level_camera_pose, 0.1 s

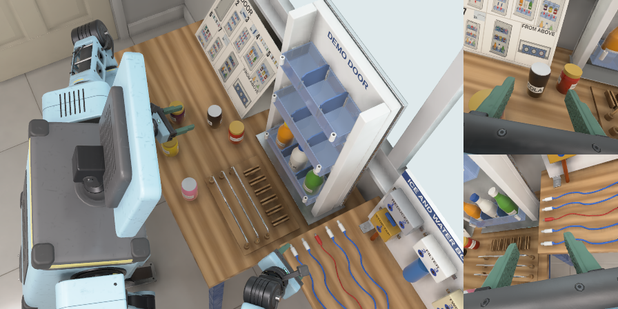R 217 1405 368, 49 66 57, 61 21 -76, 65. L -102 1573 889, 80 35 49, 51 2 -86, 73. Base. Camera 1712, 3 90 43, 100 -4 0
R554851342549566557561521424065 L474893472580535549551502414073 B500500500

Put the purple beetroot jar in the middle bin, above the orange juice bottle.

L464898479579539547551501414073
